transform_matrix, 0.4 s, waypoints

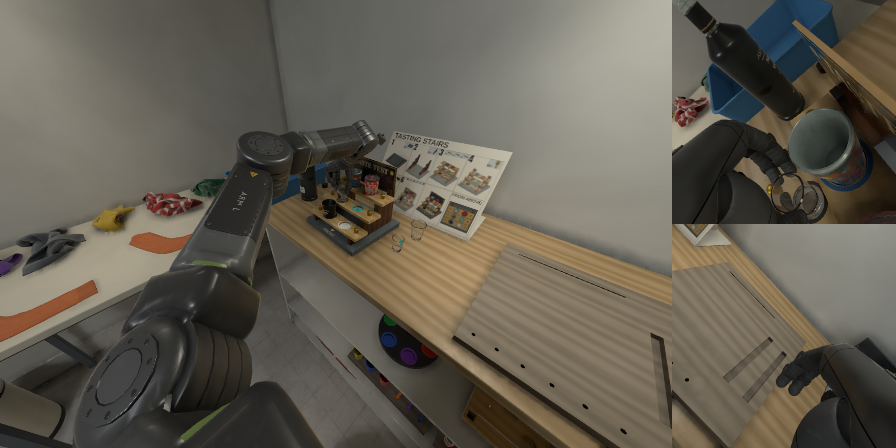R 400 -300 234, 8 2 -100, 96 26 9, 61, tips 14 9 124, 24 85 126, 6 85 125, -10 40 66, -21 39 60. L 580 569 142, 1 0 -100, -7 -100 0, 30, tips 16 -24 124, 24 -69 125, 6 -68 125, -10 -43 56, -22 -42 51. Base. Head 46 34. Camera 76 64 512, 55 59 -59, 72 -70 -3
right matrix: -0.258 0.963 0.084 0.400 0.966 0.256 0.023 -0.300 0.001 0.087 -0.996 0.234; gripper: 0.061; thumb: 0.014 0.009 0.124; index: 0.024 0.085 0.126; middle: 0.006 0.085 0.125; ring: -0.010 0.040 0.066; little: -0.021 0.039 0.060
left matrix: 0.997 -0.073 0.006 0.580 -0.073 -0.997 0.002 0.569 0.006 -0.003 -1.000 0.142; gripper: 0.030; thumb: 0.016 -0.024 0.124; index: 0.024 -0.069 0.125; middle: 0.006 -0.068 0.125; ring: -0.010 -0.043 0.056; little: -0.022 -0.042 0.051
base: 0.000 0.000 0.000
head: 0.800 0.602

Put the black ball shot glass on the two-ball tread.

right matrix: -0.257 0.963 0.084 0.400 0.966 0.256 0.025 -0.300 0.002 0.088 -0.996 0.234; gripper: 0.062; thumb: 0.015 0.008 0.124; little: -0.021 0.039 0.059
left matrix: 0.997 -0.073 0.007 0.580 -0.073 -0.997 0.002 0.569 0.006 -0.003 -1.000 0.138; gripper: 0.015; thumb: 0.016 -0.038 0.121; index: 0.023 -0.061 0.123; middle: 0.006 -0.062 0.122; ring: -0.011 -0.043 0.056; little: -0.021 -0.042 0.051
